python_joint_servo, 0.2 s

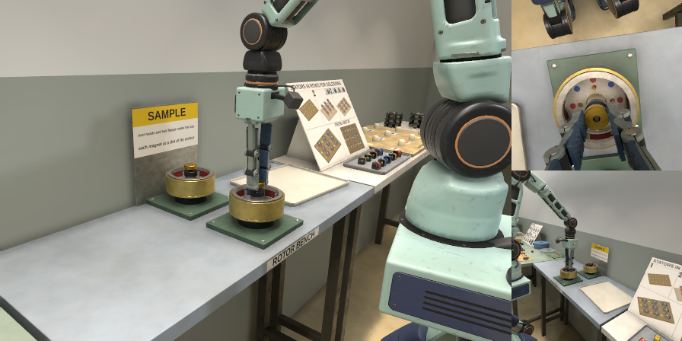R joints -21 9 -30 125 6 47 -11, 389 -48 112, 0 0 -100, 4 100 0, 28. Torso joints 280. Base. Camera 61 640 358, 42 -86 -29, -89 -45 4
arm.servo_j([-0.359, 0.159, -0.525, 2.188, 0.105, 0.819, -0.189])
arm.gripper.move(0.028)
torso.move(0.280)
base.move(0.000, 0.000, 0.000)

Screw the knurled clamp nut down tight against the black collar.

arm.servo_j([-0.408, 0.162, -0.577, 2.190, 0.117, 0.821, 0.305])
arm.gripper.move(0.018)
